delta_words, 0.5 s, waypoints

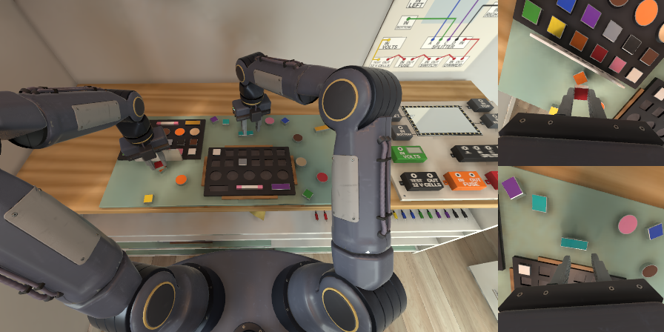R 8 551 516, -1 100 0, 94 1 33, 38. L -277 544 368, 0 100 0, 91 0 42, 25. Base. Head -1 56. Camera 610, 0 83 55, 100 0 0

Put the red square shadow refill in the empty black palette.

R right 112 down 6 away 68 ccw 16 L right 146 away 44 cw 13 close 6 B500500500
